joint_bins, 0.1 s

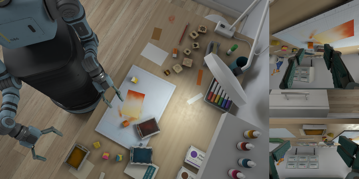R joints 27 -6 90 27 -78 -40, 547 -54 94, 54 54 -64, -70 71 0, 120. L joints -3 6 134 -11 -85 19, 413 285 95, 70 25 -66, -34 94 0, 55. Torso joints 281. Camera 664 313 1087, -27 8 -96, 29 96 0

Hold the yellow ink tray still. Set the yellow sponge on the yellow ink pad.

128 128 128 128 128 128 255 126 125 130 115 124 137 116 128
